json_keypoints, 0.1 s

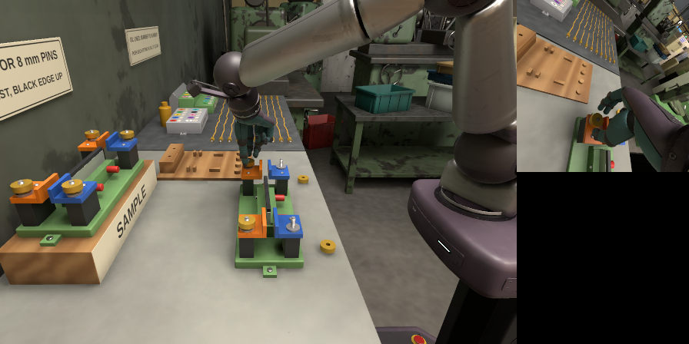R 506 -174 106, 0 0 -100, -34 -94 0, 36, tips 14 21 125, 24 72 125, 6 72 125, -10 39 65, -22 40 58. Base. Camera 502 531 408, -3 -90 -44, -100 2 1
{"arm": {"points": [505.4, -174.3, 226.3, 515.2, -147.9, 106.3, 496.0, -200.5, 106.3], "thumb": [14.5, 21.3, 124.7], "index": [23.5, 72.4, 125.5], "middle": [6.5, 72.3, 125.1], "ring": [-10.1, 39.1, 64.9], "little": [-21.9, 39.5, 58.4]}, "base": [0.0, 0.0, 0.000]}

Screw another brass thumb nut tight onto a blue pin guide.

{"arm": {"points": [497.5, -185.1, 240.2, 498.4, -157.1, 120.2, 496.8, -213.0, 120.2], "thumb": [14.5, 21.5, 124.7], "index": [23.7, 72.6, 125.5], "middle": [6.2, 72.7, 125.0], "ring": [-10.1, 40.2, 65.8], "little": [-21.7, 39.5, 58.5]}}
